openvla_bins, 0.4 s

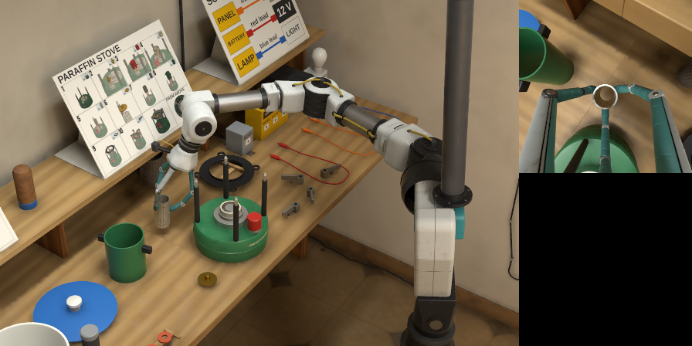R -274 87 2286, -40 77 49, 46 -30 84, 41, tips 0 -26 199, 22 13 199, -25 14 199. Base. Camera 1534, 2 -80 -59

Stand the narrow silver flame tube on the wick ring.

155 105 119 128 134 129 38 128 128 128 128 128 128 128 128 128 128 128 128
